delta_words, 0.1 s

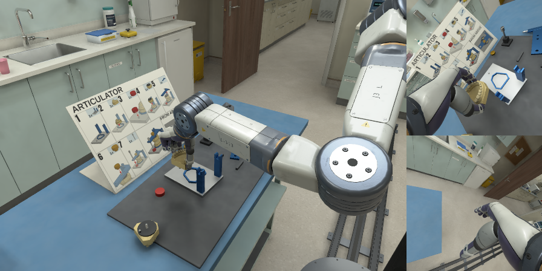R 387 93 1133, 0 100 0, -38 0 92, 96, tips 15 -12 123, 21 106 124, 4 106 125, -13 107 122, -28 104 102. L -60 479 630, 0 100 0, 50 0 -86, 54, tips 15 -11 124, 23 -80 125, 6 -80 125, -10 -42 56, -22 -42 51. Base. Camera 630, 0 54 84, 100 0 0

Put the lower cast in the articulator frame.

R right 0 L right 6 up 1 away 16 ccw 19 close 15t501478497i499512499m500512498r500500500l501501501
